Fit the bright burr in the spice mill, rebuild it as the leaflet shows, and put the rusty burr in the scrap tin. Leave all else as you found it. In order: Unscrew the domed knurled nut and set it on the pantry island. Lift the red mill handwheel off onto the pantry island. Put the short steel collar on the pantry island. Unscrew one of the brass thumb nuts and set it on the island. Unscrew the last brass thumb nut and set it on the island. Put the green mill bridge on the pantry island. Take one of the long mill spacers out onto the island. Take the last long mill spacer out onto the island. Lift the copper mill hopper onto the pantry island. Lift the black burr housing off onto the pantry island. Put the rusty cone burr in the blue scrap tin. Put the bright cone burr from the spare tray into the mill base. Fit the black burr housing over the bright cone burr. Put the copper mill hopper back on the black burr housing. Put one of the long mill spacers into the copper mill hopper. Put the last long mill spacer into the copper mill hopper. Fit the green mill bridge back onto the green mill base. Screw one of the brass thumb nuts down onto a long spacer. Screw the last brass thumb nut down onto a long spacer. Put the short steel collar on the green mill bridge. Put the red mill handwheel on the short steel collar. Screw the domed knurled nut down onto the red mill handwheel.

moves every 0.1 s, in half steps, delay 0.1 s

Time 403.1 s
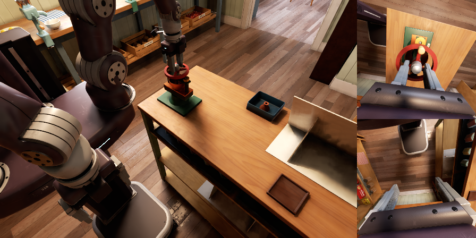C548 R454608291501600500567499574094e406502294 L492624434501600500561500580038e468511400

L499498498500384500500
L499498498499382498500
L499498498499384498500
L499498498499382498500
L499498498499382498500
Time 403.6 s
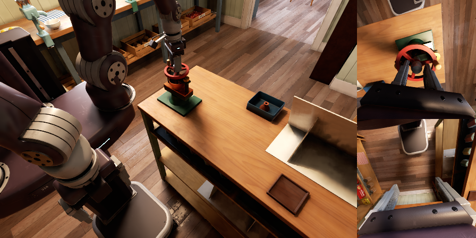C548 R454608291501600500567499574094e406502294 L492624434501600500455500589038e468510399

L499498498500384500500
L498498497500384500500
L499498498501384497500
L499498498501382497500
L498498497499382498500
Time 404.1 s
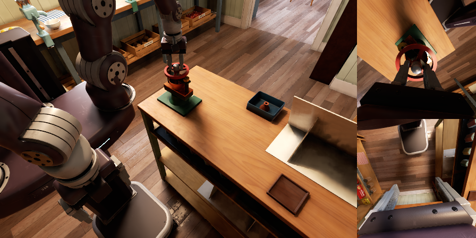C548 R454608291501600500567499574094e406502294 L492624434500600501400500498038e468510399

L499498498499384498500
L499498498500400500462
L499498498500478500500
L499498498500562500500
L499500498500600500500
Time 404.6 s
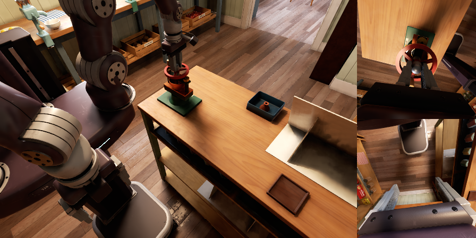C548 R454608291501600500567499574094e406502294 L492624434499600500433500426027e468511399

L499500498500608500500
L499500498501608502500
L499500498501606502500
L499500498501606502500
L499500498501606502500
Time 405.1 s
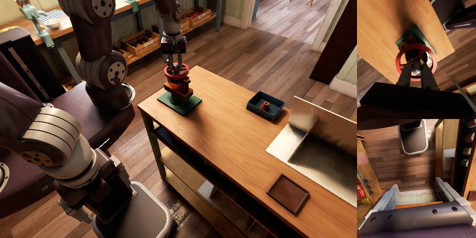C548 R454608291501600500567499574094e406502294 L492624434501600501401500516027e468510399

L499500498501606502500
L499500498501606502500
L499500498501608502500
L501500497501608502500
L501500497503606501500
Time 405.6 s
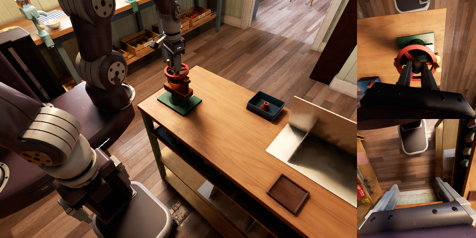C548 R454608291501600500567499574094e406502294 L492624434501600500462501593027e468511400

L501500497503606501500
L501500497503606501500
L498498497503608501500
L498498497501606502500
L499498498501606502500
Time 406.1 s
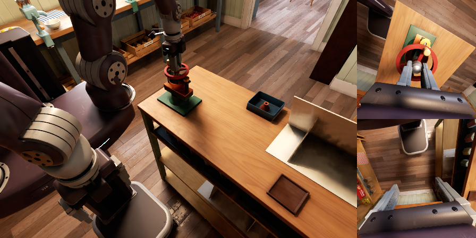C548 R454608291501600500567499574094e406502294 L492624434501600499559500581025e468511400

L499498498502610499500
L497498499502602499500
L498498501503564501500
hold
L499498498500504500500
